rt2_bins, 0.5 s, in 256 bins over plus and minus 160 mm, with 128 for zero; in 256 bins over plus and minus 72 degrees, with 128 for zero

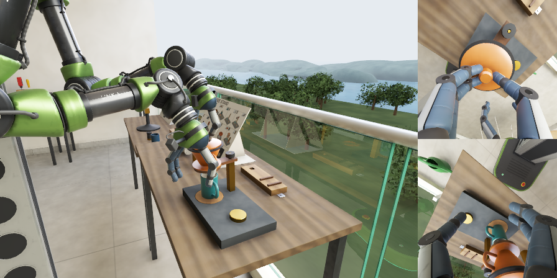R 280 -263 181, 0 0 -100, -47 88 0, 75, tips 0 -47 145, 12 46 147, -12 46 147. L 395 -157 246, 7 1 -100, 33 -95 2, 14, tips 0 16 145, 12 -16 146, -12 -15 146. Base. Camera -18 -744 471, 56 77 -31, 80 -59 -1

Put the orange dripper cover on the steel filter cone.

0 128 129 128 128 128 128 103 128 128 128 128 128 128 128 128 128 128 128 127 128 128 128 218 128 139 131 128 118 130 128 119 130 128 128 128
